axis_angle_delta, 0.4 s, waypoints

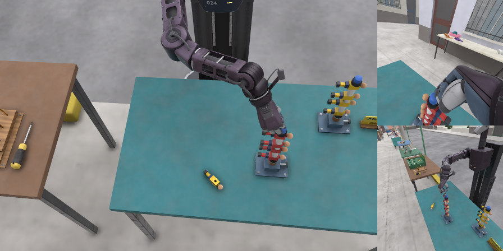R 596 205 346, -10 44 -89, 98 22 0, 0, tips 20 39 69, 14 41 105, 5 37 63, -9 33 59, -19 32 51. Base. Camera 1131 43 1394, -45 -11 -89, -7 99 -8

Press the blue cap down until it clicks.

position: -0.3 0.0 0.0; rotation: 0.11 -0.99 -0.05 10.5; thumb: -0.2 -0.2 -0.1; index: 0.0 -0.1 0.0; middle: 0.0 0.0 -0.1; ring: 0.0 0.0 -0.2; little: 0.0 0.0 -0.1
base: 0.0 0.0 0.0
